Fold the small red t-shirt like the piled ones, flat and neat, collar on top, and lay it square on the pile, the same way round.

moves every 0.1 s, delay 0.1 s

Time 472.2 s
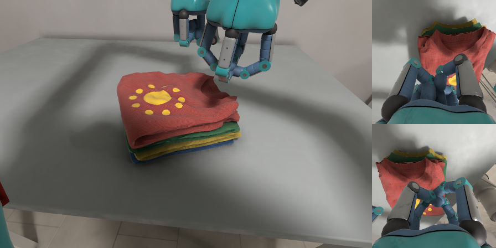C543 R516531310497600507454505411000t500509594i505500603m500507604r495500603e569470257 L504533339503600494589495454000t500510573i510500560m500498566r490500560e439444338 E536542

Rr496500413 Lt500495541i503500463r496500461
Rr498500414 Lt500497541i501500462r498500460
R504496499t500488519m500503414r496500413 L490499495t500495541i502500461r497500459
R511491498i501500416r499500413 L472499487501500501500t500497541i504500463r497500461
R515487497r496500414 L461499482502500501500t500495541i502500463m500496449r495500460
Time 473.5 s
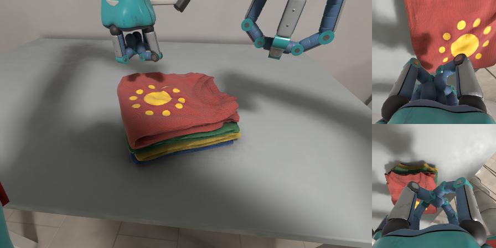C543 R531522308497600507454505411000t500509593i505500603m500507604r495500603e581465253 L477537328500600500589500454000t500510573i510500560m500498566r490500560e418441334 E536542

R507493499r496500414 L494516497t500497541i503500461r496500459
R505494499r498500413 L496517498t500495541i504500463r496500461
R503496499r495500413 L498517499t500497541i502500463r495500460
R502497499r496500414 L500516499t500495541i503500461r494500462
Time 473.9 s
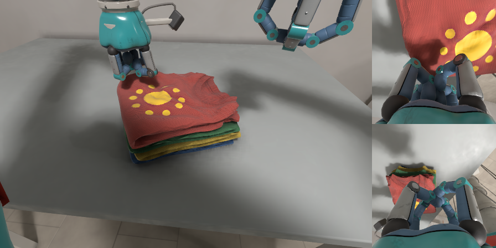C543 R534520308497600507454505412000t500509593i505500603m500507604r495500603e583463252 L475543327500600500589500454000t500510573i510500560m500498566r490500560e419444335 E536542

Rr494500413 L500516499t500497541i504500463r496500461
Rr496500414 L500515499500500500500t500495541i502500463r496500460
Rt500488519r494500413 L499514499t500497541i501500461m500497450r496500461
Rr496500414 L499511499t500495541i501500462r499500460
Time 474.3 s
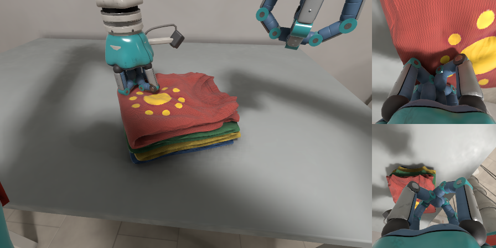C543 R534519308497600507454505411000t500509593i505500603m500507604r495500603e584463252 L475550327500600500589500454000t500510573i510500560m500498566r490500560e422449337 E536542

Rr494500413 L500507500t500497541i498500461m500497451r499500458
Rr496500414 L500504500t500498545i498500460r499500460e506502501
Rr498500413 Lt500504550i497500461m500496450r502500459
Rr495500413 Lt500501550i501500455m500492446r501500457
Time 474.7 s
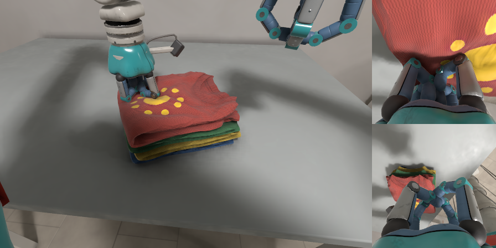C543 R534519308497600507454505411000t500508593i505500602m500507604r495500603e584463252 L475554327500600500589500454000t500510573i510500560m500498566r490500560e424451338 E536542

Rt500490519r496500414 Lt500502550i506500453m500488443r502500459
R499499499t500490520r494500413 L499499499t500498549i504500450m500486443r501500457
Rr496500414 Li504500448m500492446r500500459
Rr494500413 Lt500495548i505500449m500496450r503500458
Rt500490520r496500414 Li497500456m500497451r502500457
Rr494500413 Lt500492547i496500458m500497452r501500459
Rr496500414 L500501499t500490546i497500460r504500458
Rr498500413 L500505499t500487544i494500460m500498452r503500457
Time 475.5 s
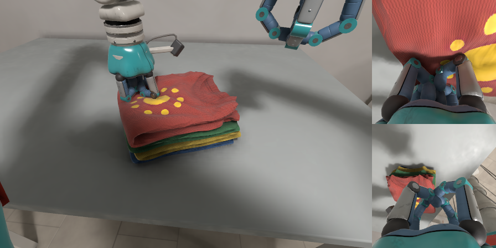C543 R534519308497600507454505411000t500506592i505500602m500507604r495500603e584463252 L475554327500600500589500454000t500510573i510500560m500497566r490500560e424451338 E536542

Rt500490519r495500413 L499508500t500487545i496500456r502500459
Rr496500414 L499508500i500500453m500494448r504500458
Rr494500413 L499508500t500485543i505500448m500490445r503500457
Rr496500414 L499508500t500486543i505500450m500487443r501500454
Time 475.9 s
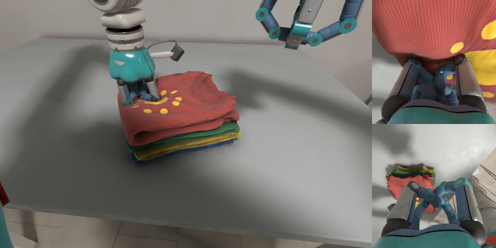C543 R534519308497600507454505411000t500507592i505500602m500507604r495500603e584463252 L475557327500600500589500454000t500509573i510500560m500497566r490500560e425452339 E536542

Rr494500413 L499507500t500489545i501500450m500488444r497500451
Rr496500414 L500503499t500487544i503500447m500487443r500500457
Rt500491519r494500413 L500502499t500489545i503500448r503500458
Rr496500414 Lt500487545i500500447r503500457
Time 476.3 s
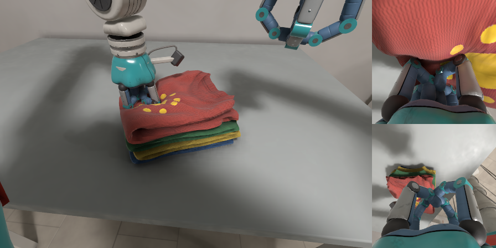C543 R534519308497600507454505411000t500506592i505500602m500507604r495500603e584463252 L475559327500600500589500454000t500509573i510500560m500497566r490500560e425454339 E536542

Rr498500413 Li500500445r501500459
Rr495500413 Lt500485543i501500447r504500458
Rr496500414 Lt500487545i497500445r503500457
Rt500490518r494500413 Lt500485543i497500443r502500459
Rr496500414 Lt500486543i496500445r504500458
Rr494500413 Lt500489545i497500443r503500457
Rr496500415 Lt500487544i498500445r504500458
Rt500490519m500502416r497500415 Lt500486543i495500444r503500457
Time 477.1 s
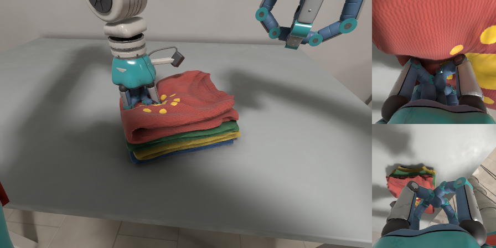C543 R534519308497600507454505411000t500506591i505500602m500507603r495500602e584463252 L475560327500600500589500454000t500509573i510500560m500497566r490500560e426454339 E536542

Rt500490519m500501416r494500414 Lt500489545i497500443r501500459
Rt500491520m500503416r495500415 Lt500487545i498500445r504500458
Rt500491520m500502417r496500418 Lt500485543i495500444r503500457
Ri500500422 Lt500487545i497500443m500488442r501500459
Rt500493524 Li498500445r504500458
Rt500493527 Lt500485543i495500444r503500457
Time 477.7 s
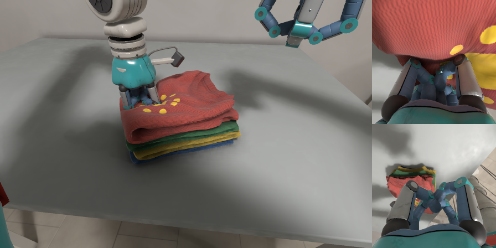C543 R534519308497600507454505411000t500503581i506500592m500508596r493500593e584463252 L475560327500600500589500454000t500509573i510500560m500497566r490500560e426454339 E536542

Rt500492530i500500428 Lt500486543i496500443r502500459
Rt500492532i501500430r496500426 Lt500489545i496500444r504500458
Rt500494534i502500433 Lt500487544i497500443r503500457
Rt500493538i503500434m500499428r500500431 Lt500486543i498500445r504500458
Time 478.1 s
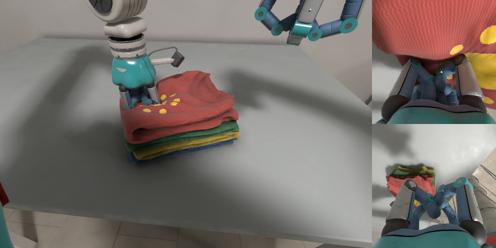C543 R534519308497600507454505411000t500500571i506500584m500508589r492500585e584463252 L475560327500600500589500454000t500509573i510500560m500497566r490500560e426454339 E536542

Rt500496538i500500435m500501430r498500433 Lt500489545i495500444m500490444r503500457
Rt500493539i502500437m500502430r497500432 Lt500487545i497500443m500496450r501500459
Rt500498537i503500436m500503429r499500433 Lt500485543i498500445m500497451r504500458
Rt500501539i500500438m500500431r501500436 Lt500487545i495500444m500498452r503500457
Rt500504542i502500447m500507439r498500445 Li497500443r501500459
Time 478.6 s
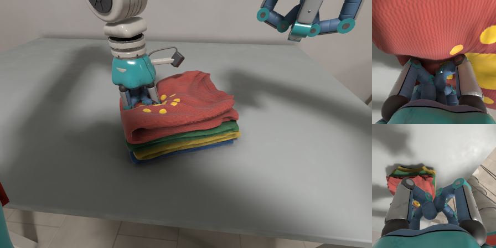C543 R534519308497600507454505411000t500491567i506500573m500502580r493500573e584463252 L475560327500600500589500454000t500509573i510500560m500497566r490500560e426454339 E536542

Rt500504543i503500457m500505447r496500455 Lt500485543i498500445r504500458
Rt500506536i501500460m500507454r498500458 L499499499t500486543i495500444r503500457
Rt500504537i501500459r497500456 L499493499t500489545i496500443r502500459
Rt500506535i503500461r496500459 L499485500t500487544i496500444r504500458
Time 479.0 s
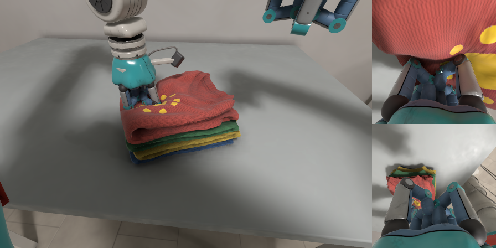C543 R534519308497600507454505411000t500490573i510500560m500503566r490500560e584463252 L475560327500600500589500454000t500509573i510500560m500497566r490500560e426454339 E536542

Rt500504536i501500461m500508453r498500458 L500481500t500486543i496500448r503500457
Rt500506536i502500459r497500457 L500481500t500491544i497500458r504500458
Rt500505536i503500461r497500459 L500482499t500494542i495500459r503500457
Rt500506534i501500461r496500457 L500482499t500493539i495500458r501500459
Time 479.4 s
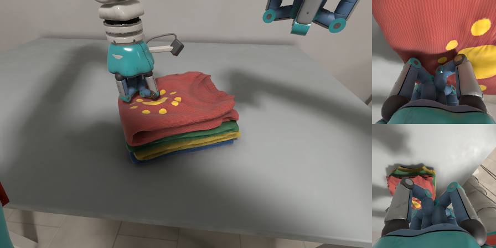C543 R534519308497600507454505411000t500490574i510500560m500503566r490500560e584463252 L475554327500600500589500454000t500509573i510500560m500497566r490500560e423450338 E536542

Rt500503536i502500460r495500459 L500482500t500495541i497500460r504500458e496488496
Rt500505536i504500462r497500459 L500483500i495500460r502500457
Rt500506535i501500461r496500458 L501484497t500494539i496500459r500500459
Rt500503536i502500460r495500460 L501485495i498500461r502500458
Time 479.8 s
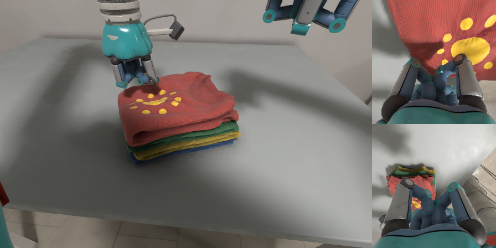C543 R534519308497600507454505411000t500490574i510500560m500503565r490500560e584463252 L475546327500600500589500454000t500510574i510500560m500497566r490500560e420446336 E536542

Rt500505536i504500462m500508452r497500459 L502485492i496500461m500497451r501500457
Rt500506534i501500461r496500458 L504486489t500497541i497500459r500500459
Rt500503536i502500460r495500460 L503491491t500495539i497500461r502500459
Rt500505536i504500462r497500459 L501496496t500497541i498500460r501500458
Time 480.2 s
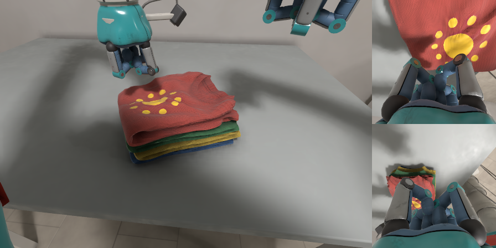C543 R534519308497600507454505411000t500490574i510500560m500503565r490500560e584463252 L476540324500600500589500454000t500510574i510500560m500497566r490500560e419443335 E536542

Rt500506534i501500462r496500458 Lt500495539i500500462r500500459
Rt500504535i502500460r496500460 Lt500497541i498500461r499500458
Rt500505536i504500462r496500458 L500499498t500495539i499500460r497500460
Rt500506534i502500462r494500460 L504499486t500497541i501500462r499500460
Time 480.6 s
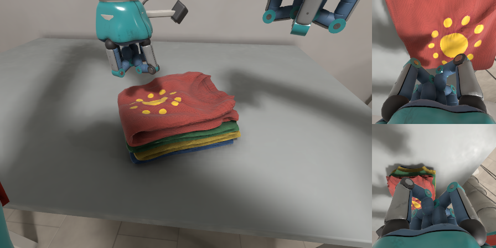C543 R534519308497600507454505411000t500490574i510500560m500503565r490500560e584463252 L476539323500600500589500454000t500510574i510500560m500497566r490500560e420442335 E536542

Rt500503536i502500461m500509451r497500460 L510499471t500495539i499500462m500497450r498500458
Rt500505536i504500462r496500458 L512500466t500497541i500500460r496500460e527501506
Rt500506534i502500462r494500460 L511502468t500495539i502500462r499500460e528502506
Rt500506535i502500461m500508451r497500460 L508503475t500497541i500500462r497500459e525504504
